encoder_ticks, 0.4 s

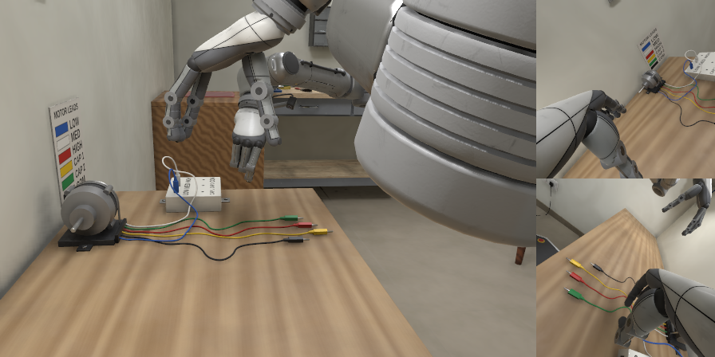R joints 61 55 -50 102 102 -70 -47, 637 -157 891, 12 0 -99, -14 99 -1, 10, tips 17 32 122, 18 70 123, 7 47 80, -11 43 71. L joints 71 63 -48 134 65 -97 79, 583 183 1056, 0 0 -100, -100 0 0, 104, tips 9 10 133, 25 -112 135, 6 -113 135, -11 -113 131. Torso joints 634. Camera 429 696 1157, 18 -94 -29, -98 -20 2
2747,2674,1476,3210,3211,1256,1513,10,17,32,122,18,70,123,7,47,80,-11,43,71,2860,2770,1506,3567,2785,941,2949,104,9,10,133,25,-112,135,6,-113,135,-11,-113,131,634

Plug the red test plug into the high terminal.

2777,2626,1432,3156,3331,1150,1574,10,17,32,122,18,70,123,7,47,80,-11,43,72,2860,2770,1507,3567,2786,941,2948,104,9,10,133,25,-112,135,6,-113,135,-11,-113,131,634
